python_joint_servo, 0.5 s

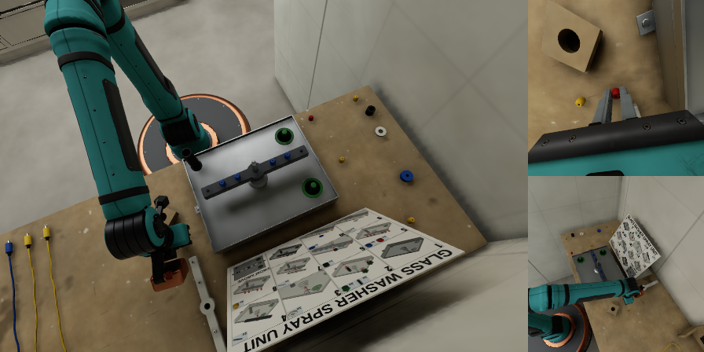R joints 2 -5 117 0 68 0, 581 -14 27, 0 0 -100, 2 100 0, 15. Camera 725 220 712, -36 6 -93, 29 95 -6
arm.servo_j([0.026, -0.087, 2.043, -0.002, 1.185, -0.008])
arm.gripper.move(0.015)

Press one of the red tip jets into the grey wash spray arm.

arm.servo_j([0.025, -0.097, 2.017, -0.002, 1.222, -0.007])
arm.gripper.move(0.000)
